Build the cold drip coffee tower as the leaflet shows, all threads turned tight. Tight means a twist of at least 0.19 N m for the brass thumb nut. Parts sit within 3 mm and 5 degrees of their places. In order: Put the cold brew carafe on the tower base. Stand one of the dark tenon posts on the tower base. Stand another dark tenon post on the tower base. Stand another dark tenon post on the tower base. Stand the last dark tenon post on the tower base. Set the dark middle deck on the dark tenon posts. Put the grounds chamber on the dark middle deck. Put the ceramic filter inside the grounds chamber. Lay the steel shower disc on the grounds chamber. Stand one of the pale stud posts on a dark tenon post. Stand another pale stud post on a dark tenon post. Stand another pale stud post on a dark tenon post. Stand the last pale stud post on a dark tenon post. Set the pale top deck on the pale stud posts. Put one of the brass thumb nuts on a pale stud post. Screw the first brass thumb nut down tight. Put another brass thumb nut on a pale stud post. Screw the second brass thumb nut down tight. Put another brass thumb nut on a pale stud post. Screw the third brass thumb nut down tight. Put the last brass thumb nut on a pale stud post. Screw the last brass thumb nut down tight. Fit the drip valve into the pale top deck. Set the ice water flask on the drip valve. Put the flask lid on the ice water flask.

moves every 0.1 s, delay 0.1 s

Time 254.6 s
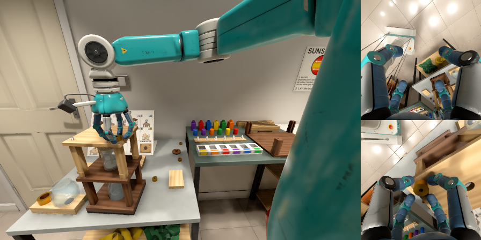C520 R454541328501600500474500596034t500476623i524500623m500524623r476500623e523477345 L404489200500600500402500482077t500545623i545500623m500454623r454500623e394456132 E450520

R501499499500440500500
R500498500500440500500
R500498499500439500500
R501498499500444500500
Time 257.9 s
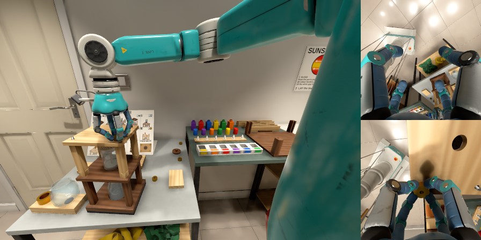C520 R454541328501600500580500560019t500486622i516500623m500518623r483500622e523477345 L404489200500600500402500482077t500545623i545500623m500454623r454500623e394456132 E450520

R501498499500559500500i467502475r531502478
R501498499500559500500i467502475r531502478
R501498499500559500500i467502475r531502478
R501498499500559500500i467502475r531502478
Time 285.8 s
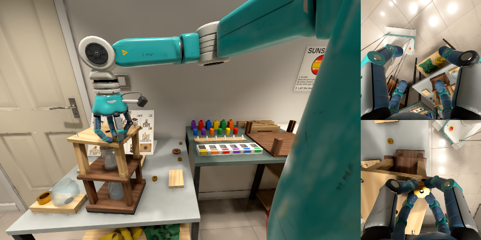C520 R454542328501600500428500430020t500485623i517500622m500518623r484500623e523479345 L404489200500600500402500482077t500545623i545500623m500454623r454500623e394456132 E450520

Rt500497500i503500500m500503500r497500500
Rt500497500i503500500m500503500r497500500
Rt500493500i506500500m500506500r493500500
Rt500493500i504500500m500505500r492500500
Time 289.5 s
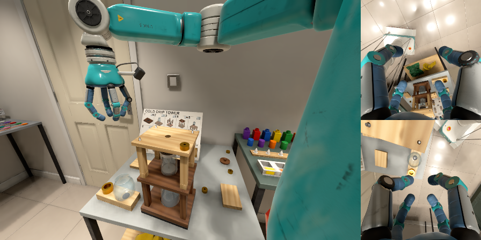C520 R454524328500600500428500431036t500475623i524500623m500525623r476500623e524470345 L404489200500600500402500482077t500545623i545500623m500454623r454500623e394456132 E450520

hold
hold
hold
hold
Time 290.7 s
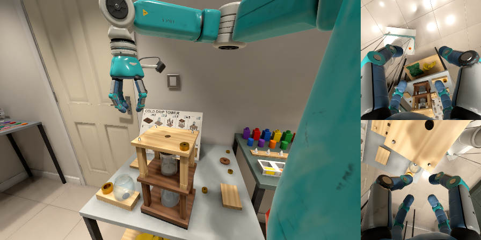C520 R467520333500600500455500411040t500473623i526500623m500527623r473500623e536468349 L404488200500600500402500482077t500545623i545500623m500454623r454500623e394456132 E450520

R535505514501461500500
R539506515501461500500
R541507516500461500500
R541508516500461500500
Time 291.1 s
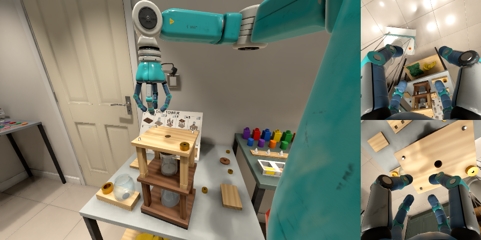C520 R482523339500600500511500401040t500473623i526500623m500527623r473500623e551468350 L404488200500600500402500482077t500545623i545500623m500454623r454500623e394456132 E450520

R542508517501461500500
R542508517501461500500
R541508516500461500500
R540508516500461500500
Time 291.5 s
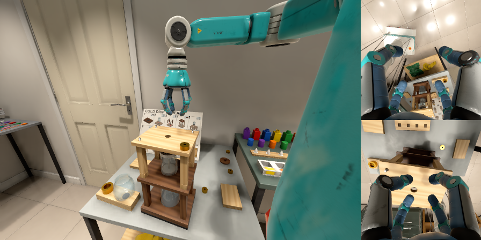C520 R500527347500600500563500423040t500473623i526500623m500527623r473500623e570466348 L404488200500600500402500482077t500545623i545500623m500454623r454500623e394456132 E450520

R537511515501460500500
R534513513501460500500
R529516511500461500500
R526520511500463500500
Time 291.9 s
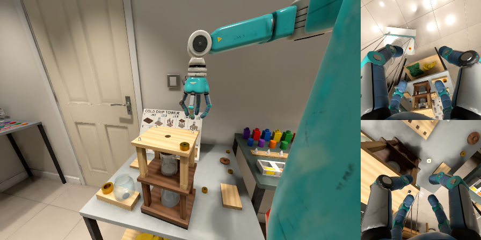C520 R515532353500600500596500470040t500473623i526500623m500527623r473500623e584463342 L404488200500600500402500482077t500545623i545500623m500454623r454500623e394456132 E450520

R526531511501475500500
R526543511501487500500
R520553508e498512503
R512559504e490522508
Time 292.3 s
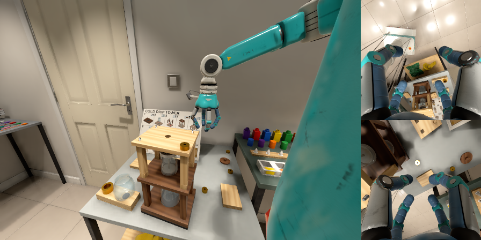C520 R526548358500600500600500502040t500473623i526500623m500527623r473500623e590463340 L404488200500600500402500482077t500545623i545500623m500454623r454500623e393456132 E450520

R504561502
R502563500500500500500
R500562500
R500560498
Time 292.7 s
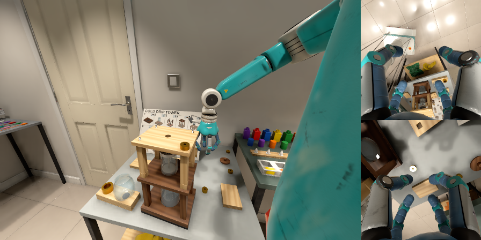C520 R528575358500600500600500502040t500473623i526500623m500527623r473500623e585475343 L404488200500600500402500482077t500545623i545500623m500454623r454500623e394456132 E450520

R501554487
R501545477
R501536474
R501528477
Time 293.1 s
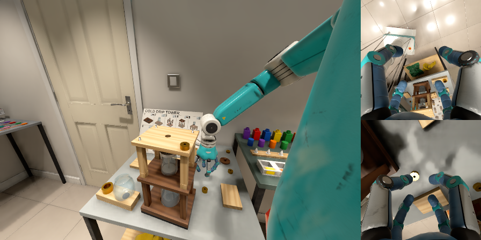C520 R528598352500600500600500502040t500473623i526500623m500527623r473500623e579491344 L404488200500600500402500482077t500545623i545500623m500454623r454500623e394456132 E450520

R500521486
R500517494
R500509499
hold
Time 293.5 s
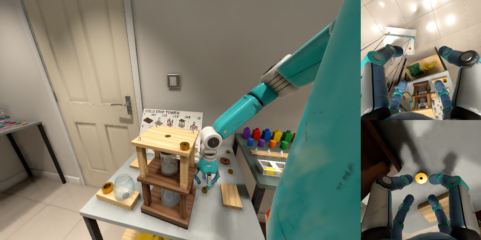C520 R528607347500600500600500502040t500473623i526500623m500527623r473500623e577499343 L404488200500600500402500482077t500545623i545500623m500454623r454500623e394456132 E450520

hold
hold
R501505500
R501511500
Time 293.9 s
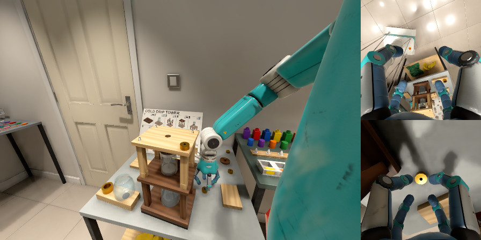C520 R528607347499600500600501502040t500473623i526500623m500527623r473500623e577500343 L404488200500600500402500482077t500545623i545500623m500454623r454500623e394456132 E450520

R501515500
R500516500
R500513499
R500509500
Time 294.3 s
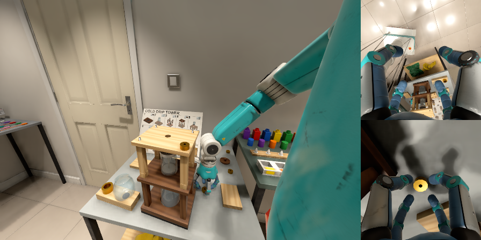C520 R528614347500600500600500502040t500473623i526500623m500527623r473500623e575505342 L404488200500600500402500482077t500545623i545500623m500454623r454500623e394456132 E450520

hold
R501501499
hold
hold
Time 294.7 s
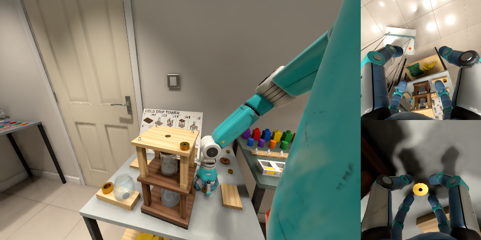C520 R529616347499600500600501502040t500473623i526500623m500527623r473500623e574507341 L404488200500600500402500482077t500545623i545500623m500454623r454500623e394456132 E450520

R500498500t500504500i496500500m500495500r504500500
Ri495500500m500494500r505500500
Rt500504500i495500500r505500500
Rt500504500i495500500m500494500r505500500
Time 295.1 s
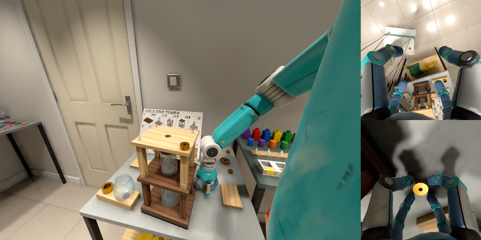C520 R528616347499600500600501502033t500477623i523500623m500523624r477500623e574507341 L404488200500600500402500482077t500545623i545500623m500454623r454500623e394456132 E450520

Rt500504500i495500500m500494500r505500500
Rt500504500i495500500m500494500r505500500
Rt500504501i495500500m500494500r506500500
Rt500499500i499500499m500498499r506500499
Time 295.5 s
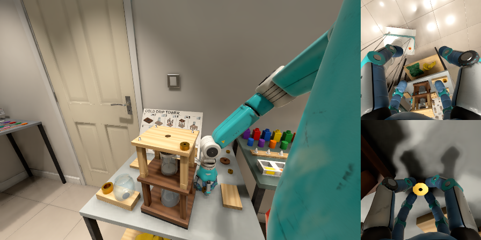C520 R528616347499600500600501502024t500480623i519500624m500518624r481500624e574507341 L404488200500600500402500482077t500545623i545500623m500454623r454500623e394456132 E450520

Rt500507497i489500495m500488494r511500495
Rt500520488i471500481m500471480r528500481
Rt500530479i460500466m500460465r539500466
Rt500532476i458500461m500459461r540500462
